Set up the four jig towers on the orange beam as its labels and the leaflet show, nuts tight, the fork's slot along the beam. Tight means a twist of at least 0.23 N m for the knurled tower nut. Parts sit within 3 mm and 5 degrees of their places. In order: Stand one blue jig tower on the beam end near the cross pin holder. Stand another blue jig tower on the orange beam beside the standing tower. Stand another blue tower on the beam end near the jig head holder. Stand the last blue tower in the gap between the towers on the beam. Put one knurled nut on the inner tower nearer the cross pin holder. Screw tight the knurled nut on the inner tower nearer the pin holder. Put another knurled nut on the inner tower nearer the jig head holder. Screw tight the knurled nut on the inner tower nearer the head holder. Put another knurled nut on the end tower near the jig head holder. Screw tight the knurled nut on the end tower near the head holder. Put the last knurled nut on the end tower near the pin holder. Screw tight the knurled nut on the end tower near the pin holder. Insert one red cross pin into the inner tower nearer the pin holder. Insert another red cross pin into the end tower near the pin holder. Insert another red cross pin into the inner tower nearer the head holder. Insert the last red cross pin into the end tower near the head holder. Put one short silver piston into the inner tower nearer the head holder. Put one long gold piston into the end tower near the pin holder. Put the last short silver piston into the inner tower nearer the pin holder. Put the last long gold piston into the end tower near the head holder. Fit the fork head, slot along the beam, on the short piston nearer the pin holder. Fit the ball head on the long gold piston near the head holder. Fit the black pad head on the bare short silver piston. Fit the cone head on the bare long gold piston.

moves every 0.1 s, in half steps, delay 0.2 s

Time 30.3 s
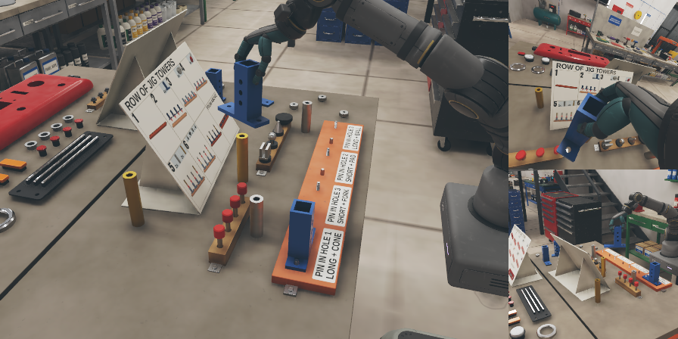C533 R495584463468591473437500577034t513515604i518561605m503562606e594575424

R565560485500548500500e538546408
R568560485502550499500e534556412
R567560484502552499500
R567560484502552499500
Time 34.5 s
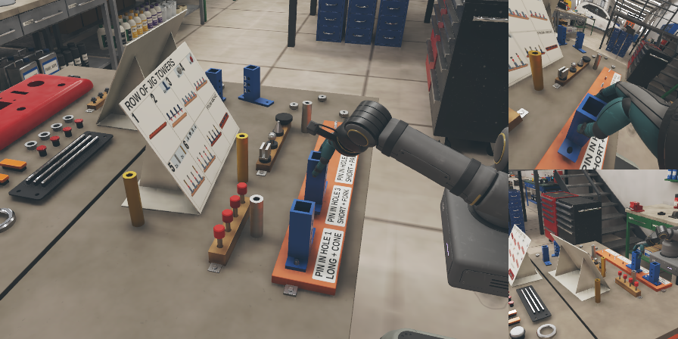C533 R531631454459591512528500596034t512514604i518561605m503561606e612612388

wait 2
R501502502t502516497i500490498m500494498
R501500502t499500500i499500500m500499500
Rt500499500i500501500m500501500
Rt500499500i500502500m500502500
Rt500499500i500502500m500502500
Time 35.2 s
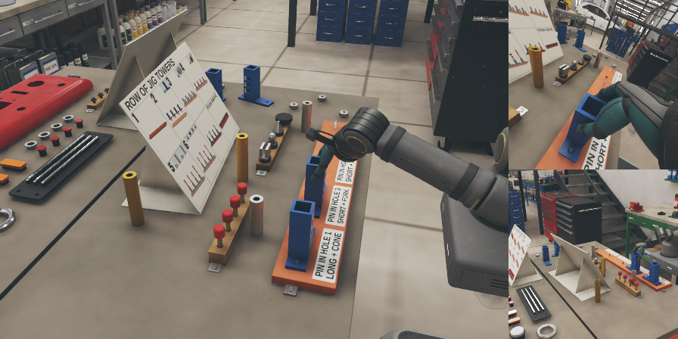C533 R530633454459590512528500596037t513512605i518561605m503562606e612612388

R499494503t500498500i500503500m500503500
R499474503t500493499i500508500m500508500
R499450505t500490500i500513500m500512500
R494440517t500490500i500513500m500513500
R486442536501502502500
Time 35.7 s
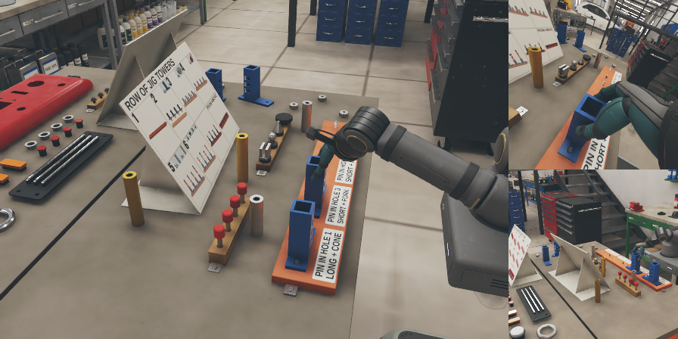C533 R530631454459591512528500596048t513508604i518568605m503568606e612611389

R473450565501502506500e454480525
R463458591503504510500e441478535
R455468613503504512500e431478545
R451476625504504514500
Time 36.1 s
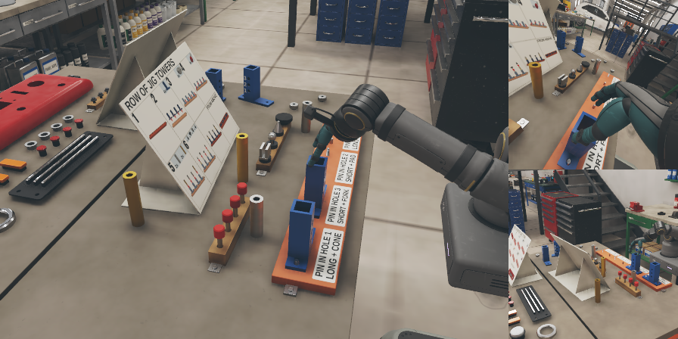C533 R528622461458590512528500596067t513500605i518579605m503579606e605606393

R446482629504504514500
R446484632506504515500
R446486632506504515500
R447486634506504515500
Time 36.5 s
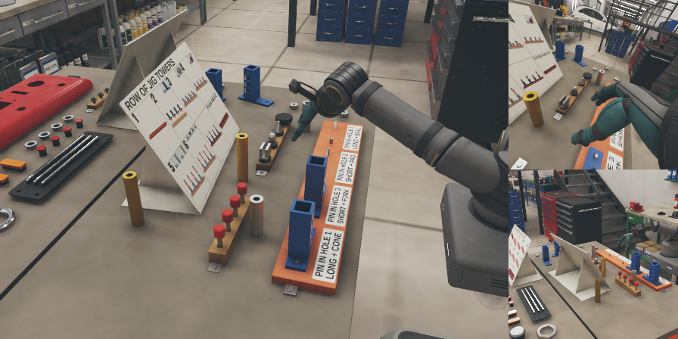C533 R520618480452587515531500595067t513499605i518579605m503579606e593602403

R446486632504502514500e435490590
R446486632504502514500
R446486632504504514500
R449488626505504513500
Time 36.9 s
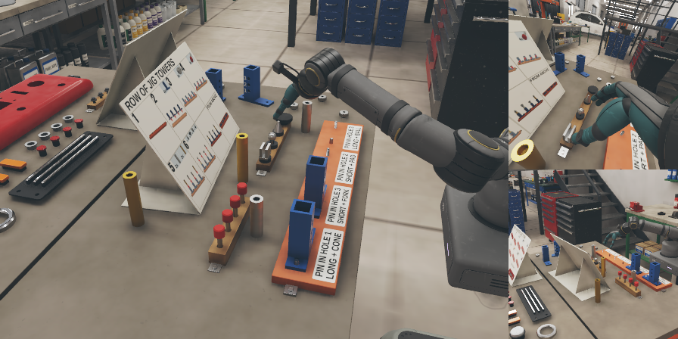C533 R511615502447582519533500594067t513499605i518579605m503579606e582600417

R463492591504502511500
R481496551
hold
hold
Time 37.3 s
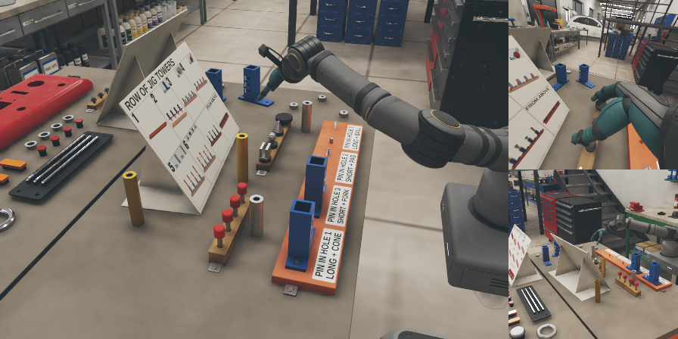C533 R503613521442579522535500594067t513499605i518579605m503579606e576599431

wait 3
R500500500
R498502501
hold
hold
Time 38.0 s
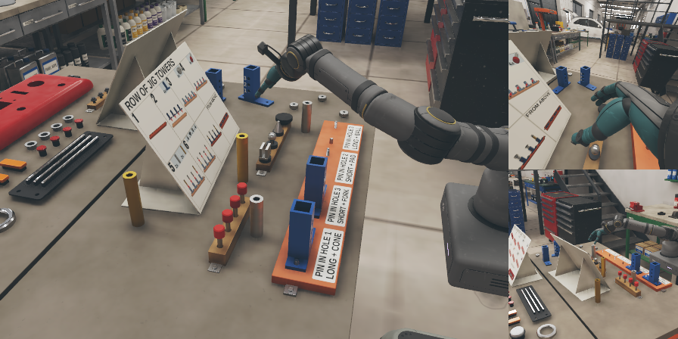C533 R503613522441578522535500594067t513499605i518579605m503579606e576599431

hold
hold
B502498500
B508491500
B518481500
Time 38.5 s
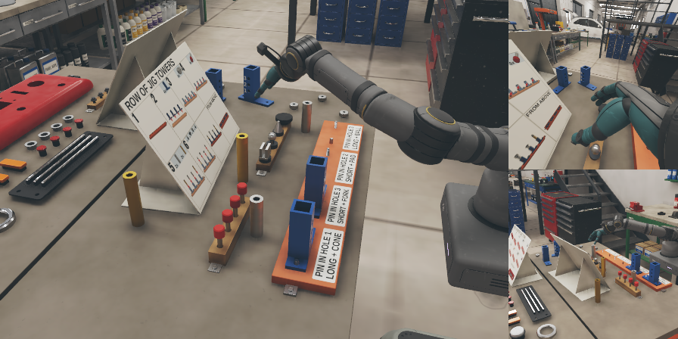C533 R502613522441578522535500594067t513499605i518579605m503579606e576599432

B527471500
R497502506 B534464501
B540458501
B543454500
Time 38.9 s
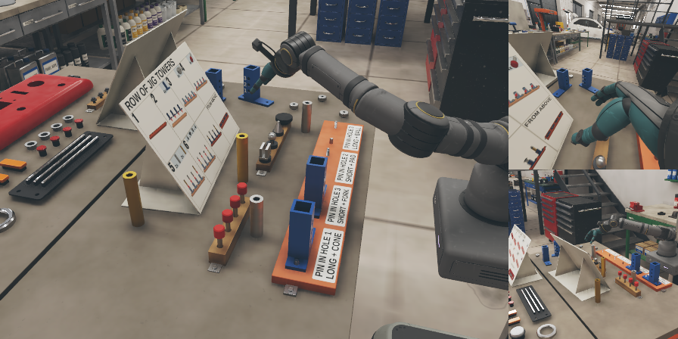C533 R497613532441578522535500594067t513499605i518579605m503579606e569599445

B544453500
B543454500
B540458501
B535463501
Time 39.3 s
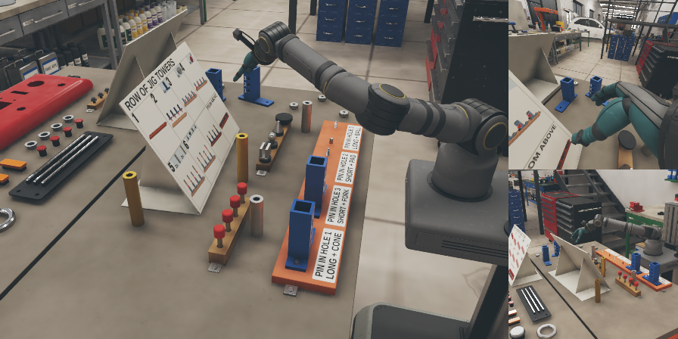C533 R485613555441578522534500594067t513499605i518579605m503579606e557599468

B528471500
B519480500
B509491500
hold
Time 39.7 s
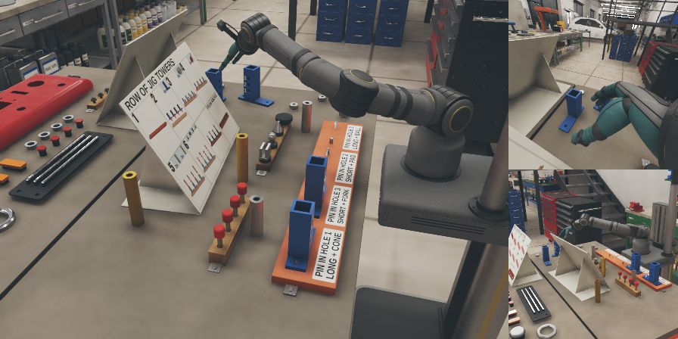C533 R475614573441578522534500594067t513499605i518579605m503579606e549599483

hold
hold
hold
hold
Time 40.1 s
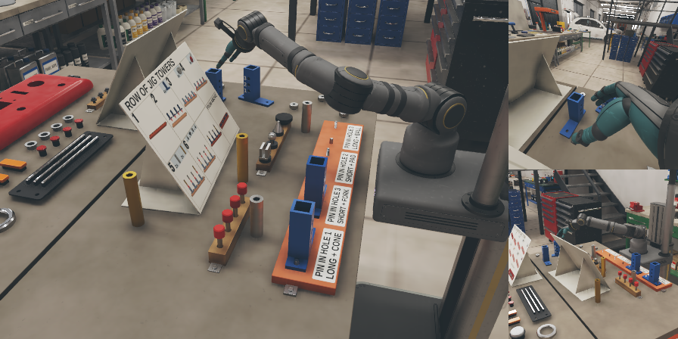C533 R475613573441578522534500594067t513499605i518579605m503579606e549599484

hold
R486514539502502503500
R470530578502502508500
R456544610503504510500
R454548618503504512500
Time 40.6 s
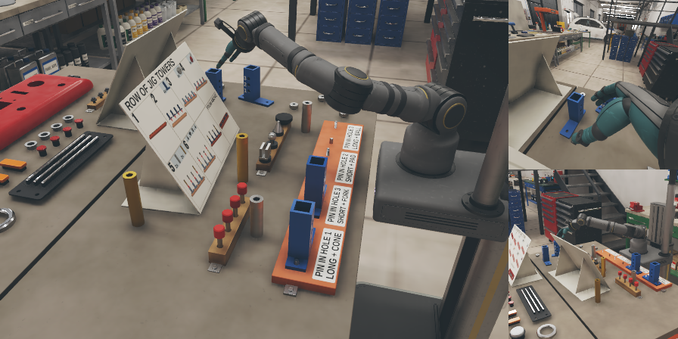C533 R474614576440577522535499594067t513499605i518579605m503579606e547600488

R456546610503504512500
R463546599503502512500
R473542572
R484540547501500506500
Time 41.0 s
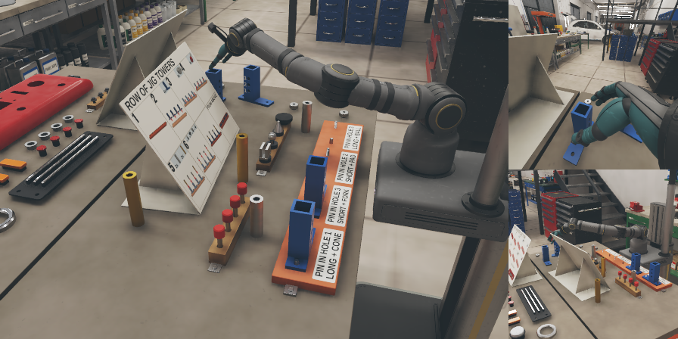C533 R466622594437573525537500593067t513499605i518579605m503579606e545605508

R491526524
R497514511
hold
hold
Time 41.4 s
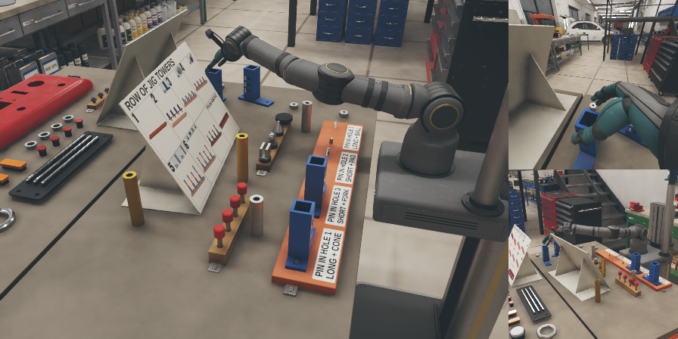C533 R463628602435571526537500593067t513499605i518579605m503579606e545608515

hold
R501530502t500502500i500497500m501498500
R503556501t500508500i500492500m501492500
R503566501t500512500i500488500m500489500
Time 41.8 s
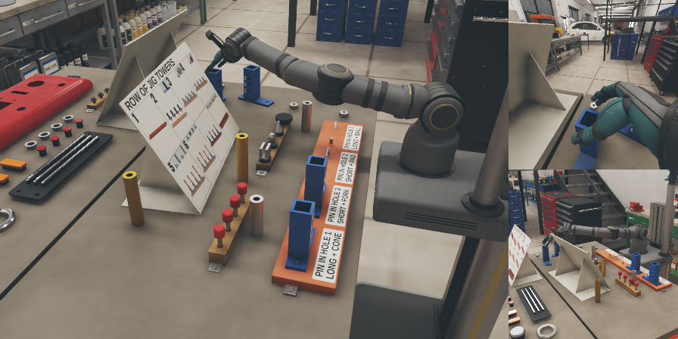C533 R463629603434571526537500593066t513500605i518578605m503579606e545609515

R503552501t500511500i500488500m500488500
R501530502t500511500i500488500m500488500
Rt500510500i500488500m500487500
Rt500510500i500495500m500494500
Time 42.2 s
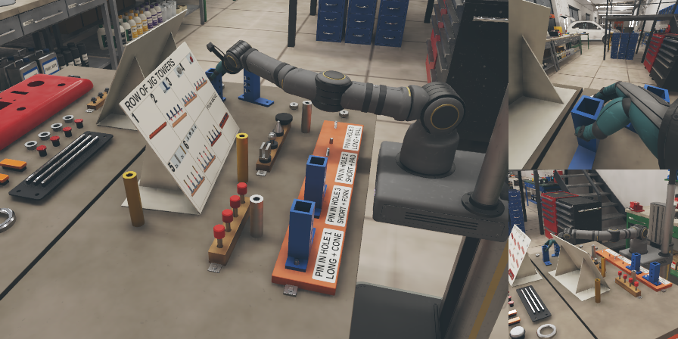C533 R464638603434571526537500593041t513512605i518564605m503565606e545613513

Rt500503499m500498499
Rt501515497i499490497m500495497
R500500500t502526493i499482495m500491496
R500492500t502528491i499480494m500489496
R500478500t502530491i499479494m500487497e500498504
R500458500
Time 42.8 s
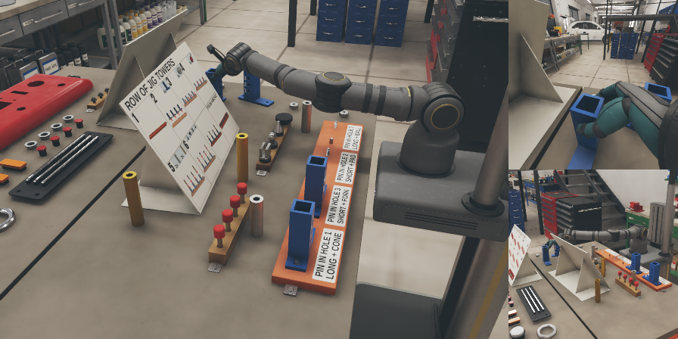C533 R464638603434571526537500593035t513515605i518561605m503562605e545613513

R502440499m501487496
R504446500
R506460499t507531491
hold
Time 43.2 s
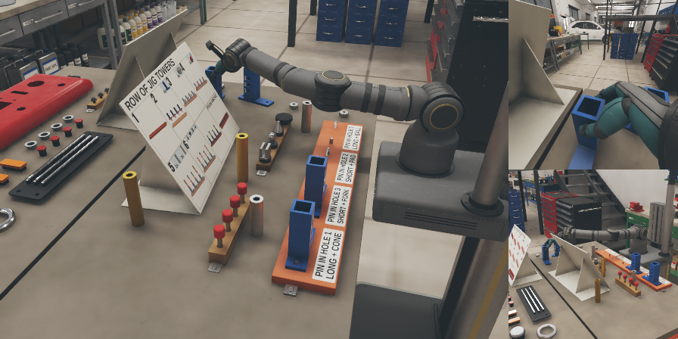C533 R463633603435571526537500593034t509514605i516560605m503562606e545611514

hold
hold
hold
hold
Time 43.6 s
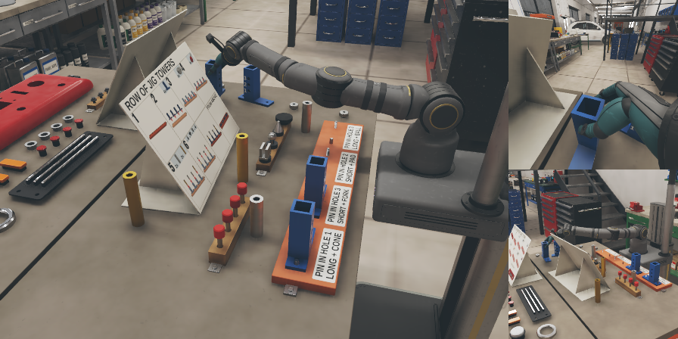C533 R464630603435571526537500593034t510514605i516560605m503561606e545610514

R502492499t507531490
R503490498
hold
hold
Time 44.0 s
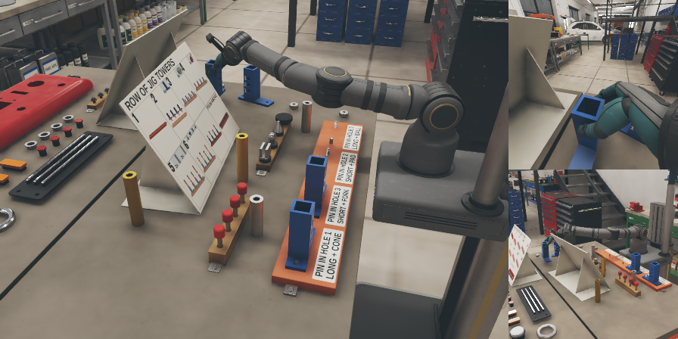C533 R463630603434571526537500593034t510514605i516560605m503561606e545610514

hold
R506484499502498499500
R510470494503494501500
R517448490504488500500
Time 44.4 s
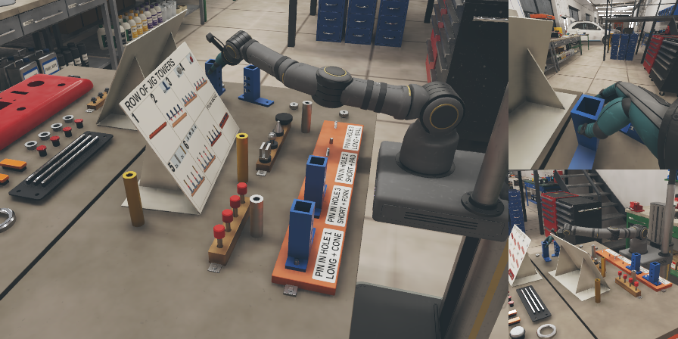C533 R464630603435571526537500593034t511514605i516560605m503561606e545610514

R524430486506482499500t507531490m500488496
R532406479510474497500
R539390475513466495500e518424448
R546386468515460494500
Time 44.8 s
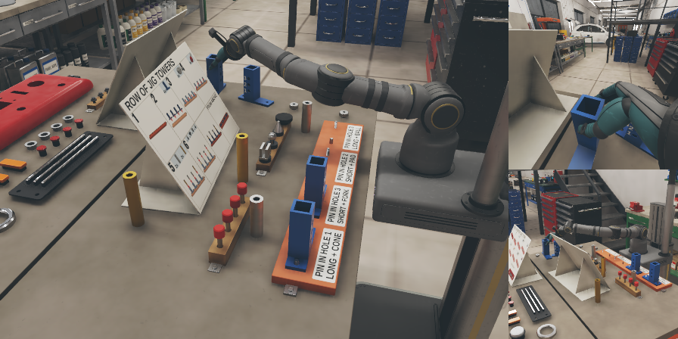C533 R466623601433571523530497595034t512514605i516561605m503561606e545603508

R551396468517458493500
R552416467517456493500
R552436467518454492500
R551450465518454492500
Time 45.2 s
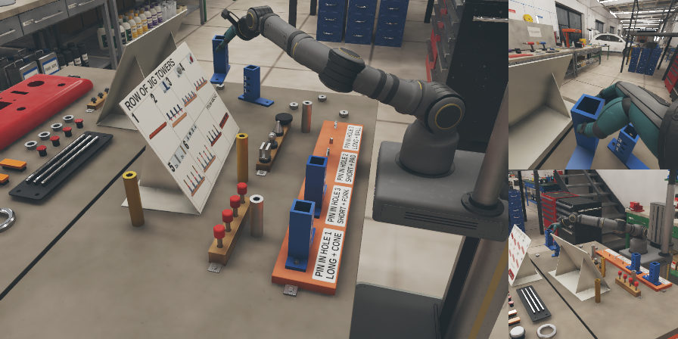C533 R472605596431571514509488599034t513514605i516561605m502561606e551588499

R551456465519454493500
R550458463519452493500
R551460465518452492500e570430505
R551468465518452492500t503531490m501490496e565442508
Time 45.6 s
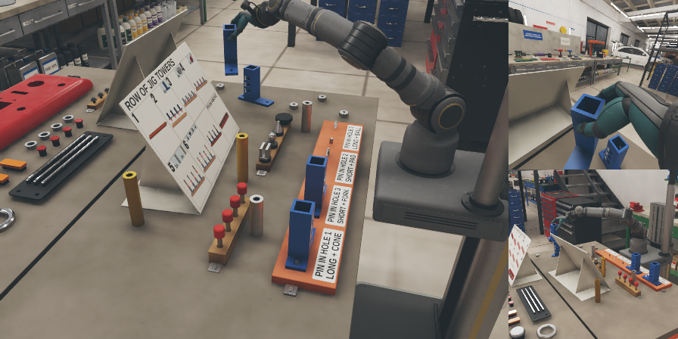C533 R480598590432573504482478596034t514514605i516561605m502560606e562573497

R551480465518452492500
R550488466518452494500
R549494464518452494500
R550496466518452492500t501531491i501480494
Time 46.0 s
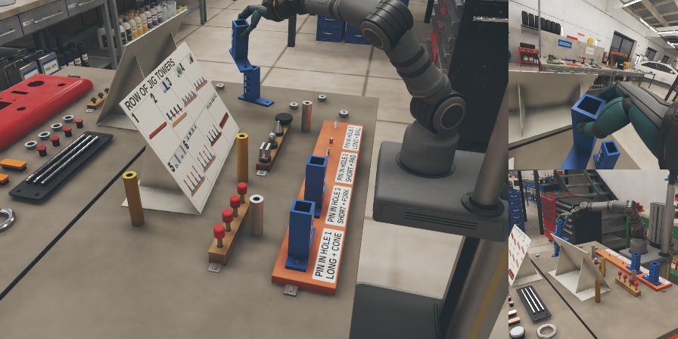C533 R488594583436576494457470585034t515514605i516561605m502560606e572564498

R549498464518452492500
R550500463518452492500
R550500463518454494500
R550498466519454493500e531486514
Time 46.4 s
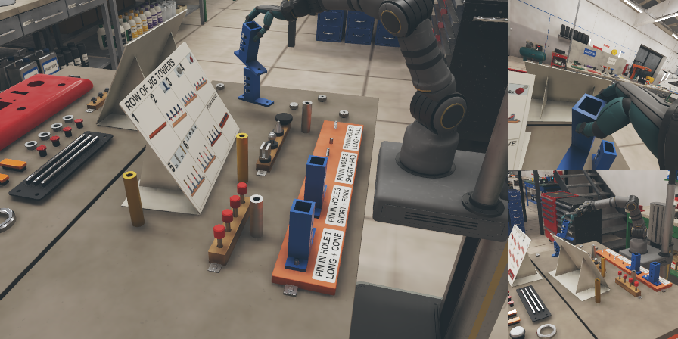C533 R496594577442580485435465567034t514514605i517560605m503560605e581559501

R549498464518452492500
R549498464518452492500
R548500467517454493500t501531490m501491497
R535498477511468496500
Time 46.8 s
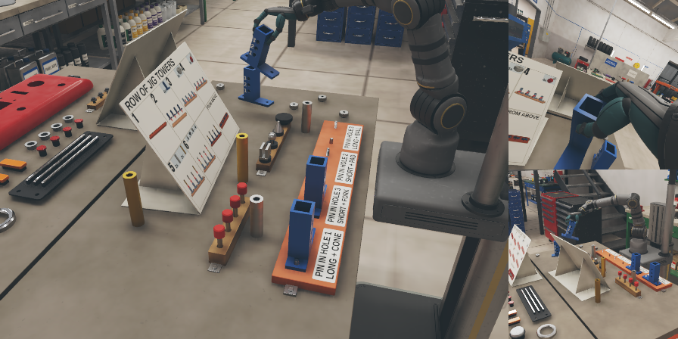C533 R504595571450584480418462544034t514513605i517560605m503560605e586557503

R521496488507482496500
R507494496
hold
hold
